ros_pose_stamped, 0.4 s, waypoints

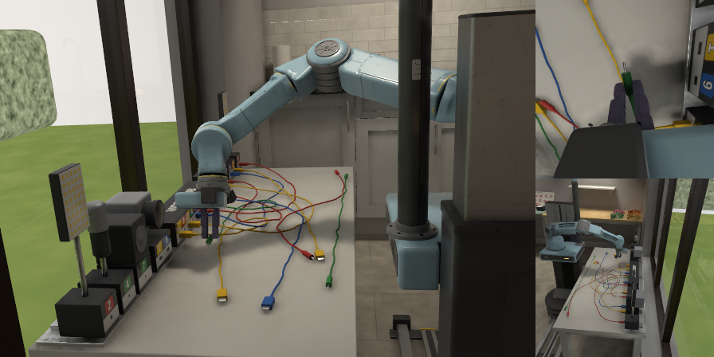R 50 582 72, -39 -1 -92, -4 100 0, 10. Base. Camera -973 291 469, 95 15 -26, 14 -99 -6
pose: {position: {x: 0.0505, y: 0.5824, z: 0.0721}, orientation: {x: 0.020, y: -0.980, z: 0.003, w: 0.197}}
gripper: {position: 0.0103}
base: {forward: 0.0000, left: 0.0000, turn_left: 0.000}

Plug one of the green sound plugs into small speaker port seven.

pose: {position: {x: 0.0080, y: 0.5964, z: 0.0721}, orientation: {x: -0.225, y: -0.954, z: -0.048, w: 0.193}}
gripper: {position: 0.0000}
base: {forward: -0.0002, left: 0.0000, turn_left: 0.000}
